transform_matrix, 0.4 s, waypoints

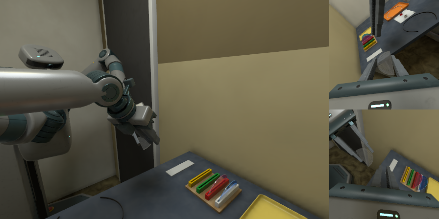R 416 -476 137, 59 31 -74, 56 -82 10, 16. L 427 -364 95, 11 -79 -60, -93 13 -35, 54. Camera 225 -921 359, 46 86 -23, 88 -47 -1
right matrix: 0.581 0.559 0.591 0.416 0.474 -0.823 0.312 -0.476 0.661 0.099 -0.744 0.137; gripper: 0.016
left matrix: -0.355 -0.928 0.114 0.427 -0.597 0.130 -0.792 -0.364 0.720 -0.349 -0.600 0.095; gripper: 0.054

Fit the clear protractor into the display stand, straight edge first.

right matrix: 0.509 0.653 0.562 0.398 0.338 -0.751 0.567 -0.454 0.792 -0.099 -0.603 0.170
left matrix: -0.753 -0.657 0.031 0.429 -0.436 0.463 -0.772 -0.346 0.493 -0.594 -0.635 0.126; gripper: 0.049
